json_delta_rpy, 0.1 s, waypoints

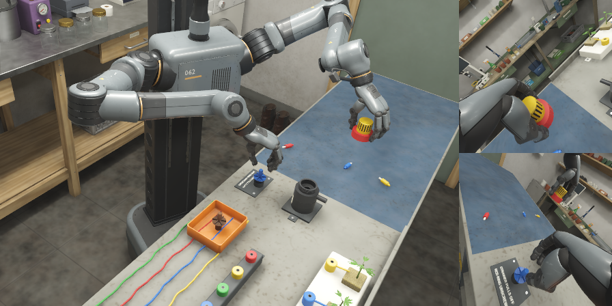R 451 14 95, 2 5 -100, 51 86 6, 27, tips 17 25 123, 25 69 125, 6 68 124, -14 68 121. L 554 284 198, 0 0 -100, -97 -25 0, 50, tips 17 -12 124, 27 -80 125, 6 -78 124, -15 -72 121. Base. Camera 1233 -654 887, -65 46 -60, 51 86 10

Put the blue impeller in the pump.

{"right": {"position": {"x": -0.7, "y": 1.7, "z": -11.6}, "rotation": {"roll": 0.3, "pitch": 0.0, "yaw": 0.0}, "grip": 0.29, "thumb": {"thumb_x": 0.0, "thumb_y": -0.7, "thumb_z": -0.3}, "index": {"index_x": -0.1, "index_y": 0.8, "index_z": 0.2}, "middle": {"middle_x": 0.0, "middle_y": 0.1, "middle_z": 0.0}, "ring": {"ring_x": -0.1, "ring_y": 0.2, "ring_z": 0.1}}, "left": {"position": {"x": 0.0, "y": -0.8, "z": -0.8}, "rotation": {"roll": 0.1, "pitch": 0.0, "yaw": 0.2}, "grip": 0.38, "thumb": {"thumb_x": 3.7, "thumb_y": -30.1, "thumb_z": -6.0}, "index": {"index_x": -2.0, "index_y": 18.6, "index_z": -3.3}, "middle": {"middle_x": 0.0, "middle_y": 9.9, "middle_z": -2.0}, "ring": {"ring_x": -0.3, "ring_y": 0.1, "ring_z": 0.0}}}
